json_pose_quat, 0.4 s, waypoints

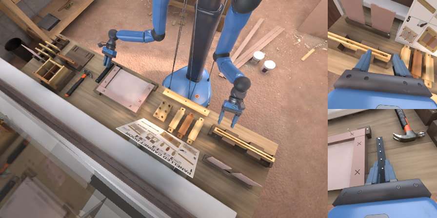R 457 -519 826, 79 0 -61, 0 -100 0, 18. L 471 419 927, 75 16 -64, 21 -98 0, 60. Base. Camera 797 289 1739, -26 -24 -93, -52 85 -7
{"right": {"position": [0.457, -0.519, 0.826], "rotation": [0.001, 0.897, 0.000, 0.443], "gripper": 0.018}, "left": {"position": [0.471, 0.419, 0.927], "rotation": [0.046, -0.901, -0.096, -0.421], "gripper": 0.060}, "base": [0.000, 0.000, 0.000]}

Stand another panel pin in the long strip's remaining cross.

{"right": {"position": [0.457, -0.519, 0.818], "rotation": [0.001, 0.897, 0.000, 0.442]}}
